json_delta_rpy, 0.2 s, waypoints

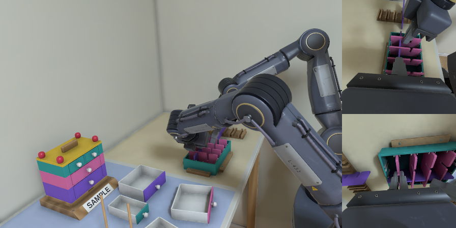R 475 -208 56, 27 -3 -96, 10 100 0, 4. L 505 -116 75, -6 -73 -68, -100 9 0, 0. Base. Camera 256 736 530, 36 -87 -34, -93 -37 -6

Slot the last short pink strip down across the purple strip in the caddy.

{"right": {"position": {"x": -0.5, "y": -0.2, "z": -10.7}, "rotation": {"roll": 0.1, "pitch": 0.5, "yaw": 0.0}, "grip": 0.00}, "left": {"position": {"x": -0.3, "y": 0.2, "z": -4.6}, "rotation": {"roll": 0.5, "pitch": 0.1, "yaw": 0.0}}, "base": {"forward": 0.1, "left": 0.0, "turn_left": 0.0}}
